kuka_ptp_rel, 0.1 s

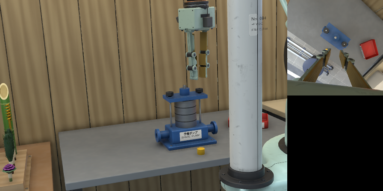R joints 3 36 100 0 45 148, 805 -38 290, 0 1 -100, 48 -88 -1, 41. Torso joints 164. Camera -583 512 536, 95 -23 -21, -24 -97 -6

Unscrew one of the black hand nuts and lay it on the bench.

PTP_REL {A1 0.27, A2 0.86, A3 -1.03, A4 0.18, A5 -0.39, A6 0.98}
